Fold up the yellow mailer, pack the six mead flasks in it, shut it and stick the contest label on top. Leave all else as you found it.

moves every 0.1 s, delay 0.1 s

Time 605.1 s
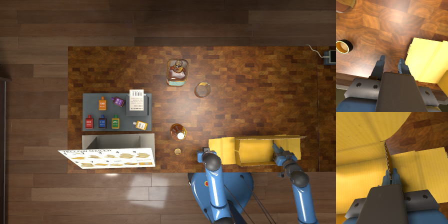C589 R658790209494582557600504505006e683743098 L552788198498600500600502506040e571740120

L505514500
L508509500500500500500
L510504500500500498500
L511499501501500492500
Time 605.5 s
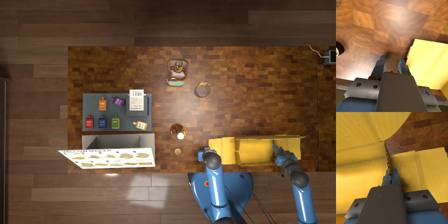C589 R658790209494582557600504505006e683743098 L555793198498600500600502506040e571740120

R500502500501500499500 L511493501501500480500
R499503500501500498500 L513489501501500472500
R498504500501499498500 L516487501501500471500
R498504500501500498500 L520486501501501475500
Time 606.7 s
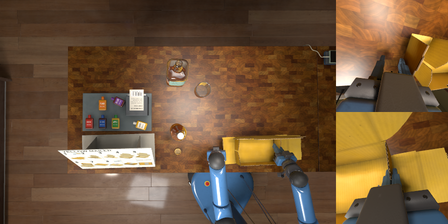C589 R658790209496582558600501505006e683743098 L573789198523597501597477505040e572740120

L505507501500500512500
L507497501500500502500
L508485500500500496500
L511477501500500489500
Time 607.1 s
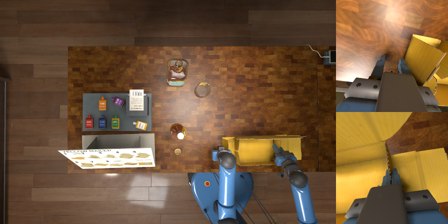C589 R658790209496582558600501505006e683743098 L575791199504600500600495506039e575740119

L517476502501500481500
L524478502501500474500
L529483502501500470500
L530488502501500470500
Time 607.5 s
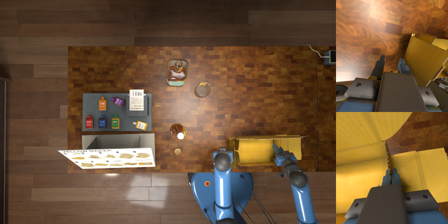C589 R658790208496582558600501505006e683743098 L583781199535594502593465505040e573740120

L528491502501500471500
L526491502501500477500
L524490502501500488500
L523492501
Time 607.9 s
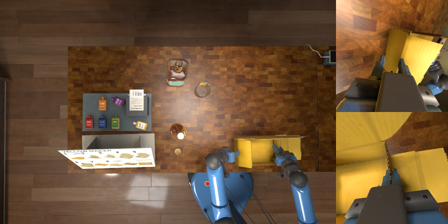C589 R658790209497582558600501505006e683743098 L596777200567574504574433504040e571740120

L520495501500500501500
L516499501499500508500
L509504501498500521500
L504507501499500530500
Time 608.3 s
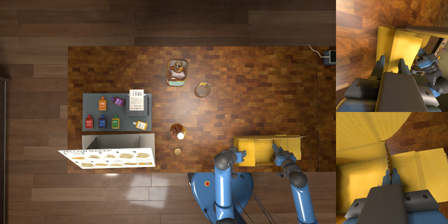C589 R658790209497582558600501505006e683743098 L603775200560580503580440505040e573740119

L502509502502499533500
L501511504506498533500
L500512507512497531500
L499513509516497525500
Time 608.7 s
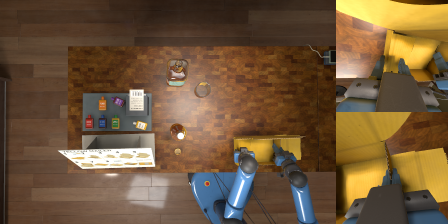C589 R658790209497582558600500505006e683743098 L604778201521597507598478505040e579740120

L496513509518499515500
L493515510519500509500
L491515510520500506500
L491513509518501505500
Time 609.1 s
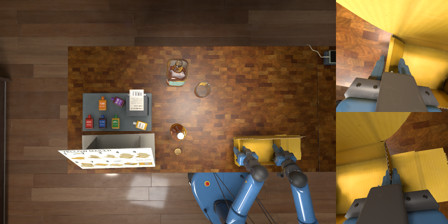C589 R658790209497582558600500505006e683743098 L603784205494593536600504506040e581742111

L493510508514501503500
L495507506508500502470
R500504500500499500500 L496505503503500502500
hold
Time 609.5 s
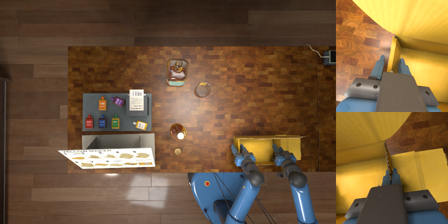C589 R658790209497582558600500504006e683743099 L601787207491585552600507505041e578743103

hold
hold
hold
hold
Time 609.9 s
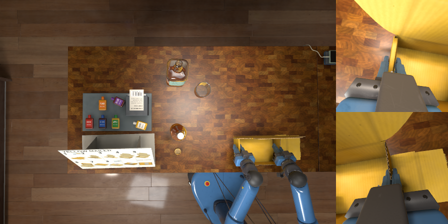C589 R658790208497582558600500506006e683743099 L601786207494585552600504504016e578743102

hold
L499511501
L499517501500499503494
L499523501
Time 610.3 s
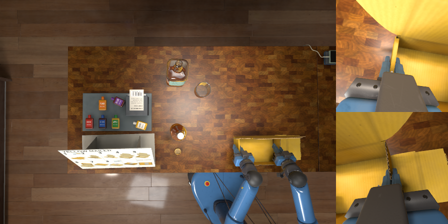C589 R658790208497582558600500505006e683743099 L600787207493585553600506504015e577743102

L499528501499499503515
L499522501
L499520500498498503503
L498520500
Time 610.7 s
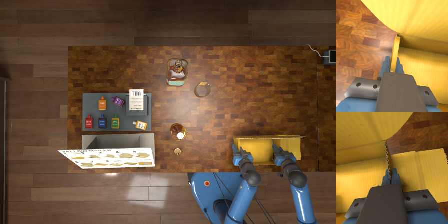C589 R658790208497582557600500505006e683743099 L600789207494584554600505504014e577743102

hold
hold
hold
hold
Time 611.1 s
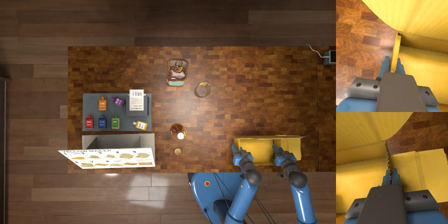C589 R658790208497582557600500505006e683743099 L600790207492586550600506504018e578743103

hold
hold
R500504501501500500524 L502508502503499499500
R500503501 L504503500503499496490
R500497498 L504501500503499496500
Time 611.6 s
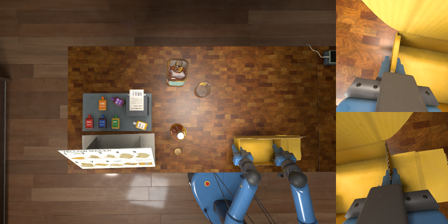C589 R658790208497582557600500505006e683743099 L601790207494586550600505504018e578743103

R501487494501500500534 L502502500503499497500
R501465489 L500502500
R502450487500500500500
R509460490497500500500
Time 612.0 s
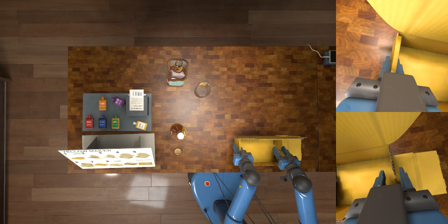C589 R659779205497581558600500505040e684743096 L602790207498586551600500504013e577743101

R521479495492500500500
R545495502484500499500
R567503505477501498500
R569508504475501498500
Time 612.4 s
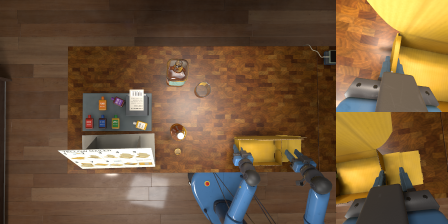C589 R673771203498590543600500505040e683743100 L602790207498586551600500504013e577743101

R563512503477500499500 L500503500501499499500
R557520502480500499500 L499503500502499497500
R551527501482501498500 L499502500502499496500
R538528501486501498500
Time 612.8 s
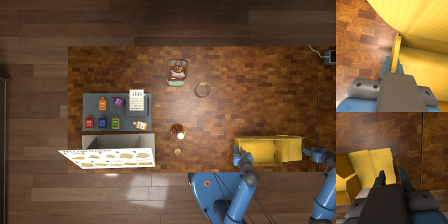C589 R700779205500599512600500505040e687740120 L601790207500586551600497505013e577743101

R524526501491500499500 L500503500502500498500
R510522500
R501518500499500499500
R496514500
